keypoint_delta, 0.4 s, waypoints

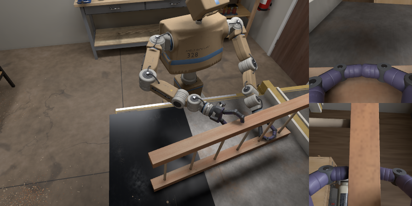R 363 693 476, 80 -4 -60, -3 -100 3, 29, tips 0 -20 129, 0 25 131. L 629 949 555, 33 42 -84, -93 -1 -37, 0, tips 0 7 128, 0 -3 129. Base. Camera 987, -1 75 66, 100 2 0

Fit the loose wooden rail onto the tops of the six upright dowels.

R500491498500494501503524499t500513491i500464477 L501512501500502502500502502t500483487i500526479 B500500500
